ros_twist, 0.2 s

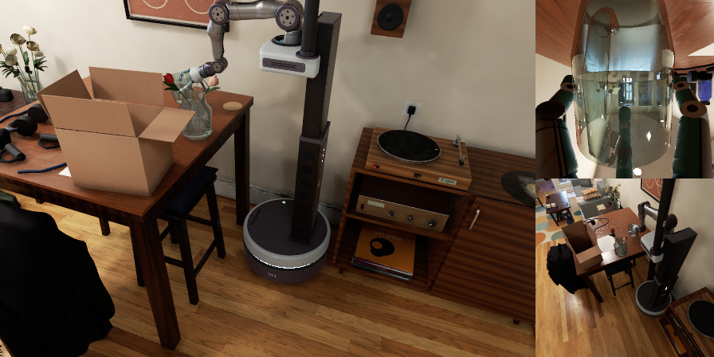R 579 45 1043, 88 7 -46, 16 88 45, 78, tips 0 -66 123, 54 31 124, -7 4 122. Camera -369 1528 1729, 25 -77 -59, -94 -33 3

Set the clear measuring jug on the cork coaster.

twist: {linear: {x: -0.004, y: -0.003, z: 0.116}, angular: {x: 0.00, y: 0.00, z: 0.00}}
gripper: {position: 0.063}
thumb: {thumb_x: 0.000, thumb_y: 0.005, thumb_z: 0.000}
index: {index_x: 0.006, index_y: -0.004, index_z: 0.000}
middle: {middle_x: 0.000, middle_y: 0.000, middle_z: 0.000}
